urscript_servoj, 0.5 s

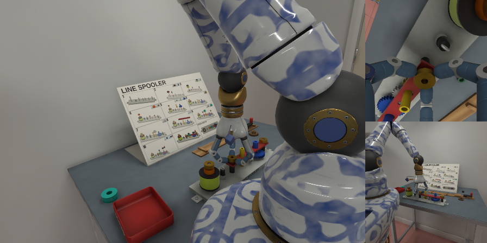R joints 1 35 -59 141 59 35 -89, 231 -235 850, 0 0 -100, 94 -35 0, 26, tips 0 -22 132, 17 10 132, -17 11 132. Torso joints 530. Base. Camera 110 297 1185, 43 -83 -35, -90 -43 -8
servoj([0.0220, 0.6099, -1.0353, 2.4561, 1.0348, 0.6120, -1.5540])
rq_move(208)
set_thumb([0.000, -0.022, 0.132])
set_index([0.017, 0.010, 0.132])
set_middle([-0.017, 0.011, 0.132])
set_torso([0.530])
set_base([0.000, 0.000, 0.0000])

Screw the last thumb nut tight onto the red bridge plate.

servoj([0.2230, 0.4790, -0.7934, 2.4556, 0.8112, 0.4717, -2.4325])
rq_move(212)
set_thumb([0.000, -0.019, 0.132])
set_index([0.017, 0.009, 0.133])
set_base([0.000, 0.000, -0.0001])
